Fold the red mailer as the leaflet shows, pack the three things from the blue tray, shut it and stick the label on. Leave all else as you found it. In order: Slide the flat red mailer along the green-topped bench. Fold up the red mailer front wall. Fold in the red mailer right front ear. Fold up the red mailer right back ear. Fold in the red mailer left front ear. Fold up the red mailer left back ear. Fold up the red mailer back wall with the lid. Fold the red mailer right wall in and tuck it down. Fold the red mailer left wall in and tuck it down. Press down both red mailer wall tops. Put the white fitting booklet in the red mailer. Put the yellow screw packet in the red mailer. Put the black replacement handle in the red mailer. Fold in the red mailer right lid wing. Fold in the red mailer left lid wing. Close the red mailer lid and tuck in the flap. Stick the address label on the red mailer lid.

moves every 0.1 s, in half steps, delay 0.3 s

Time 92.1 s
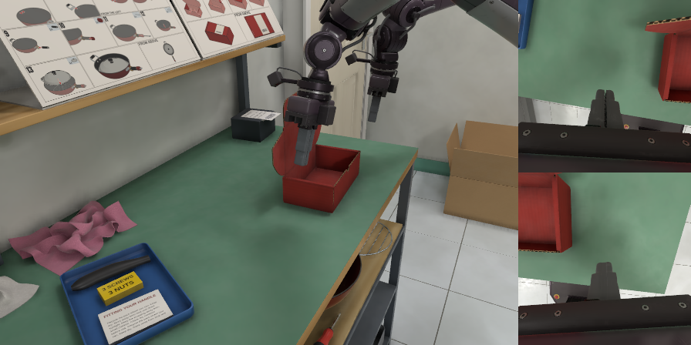C526 R576596520485599500529504596000e660512537 L516585432477595478555531577001e553492381

R554486522498468513500
R552484523498468515500 L501500498
R554484522498470515500
R556484522498470513500
R554484520498468513500
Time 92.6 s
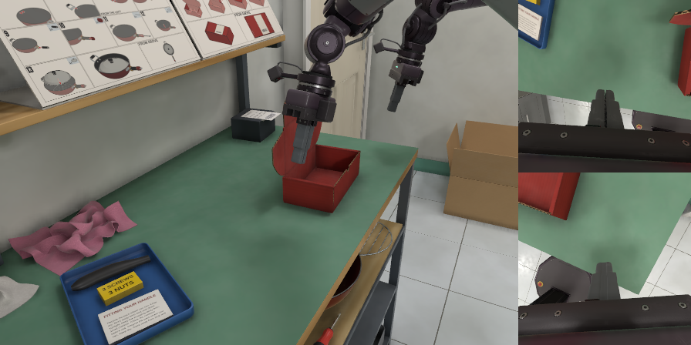C526 R590592526473596492502508600000e682519539 L515583429476594475556535575001e554491380

R552484523500468515500
R550486521499470513500
R530490510498482509500
R511494501
hold
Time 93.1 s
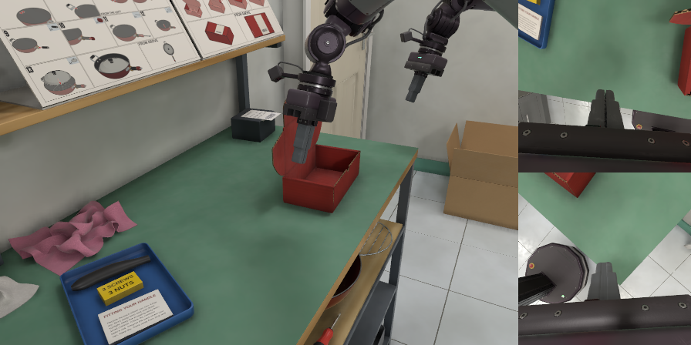C526 R604588533463591481471508595000e702532535 L515583429476594475556535575001e554491380

hold
hold
L501498498
hold
R501496496 L503496495
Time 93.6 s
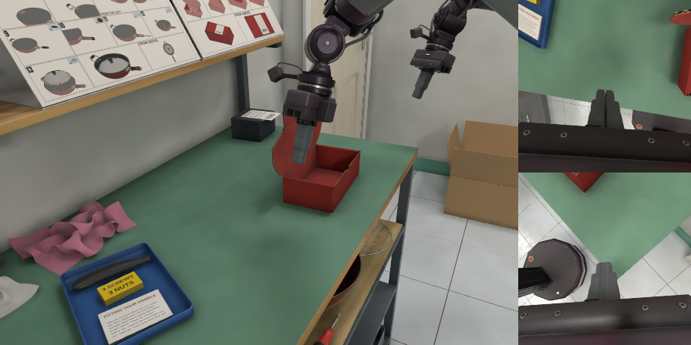C526 R608587535461589477463508593000e706535533 L515583429476594475556535575001e554491380

hold
R501498496
hold
hold
R485498471 L485504469501514498540
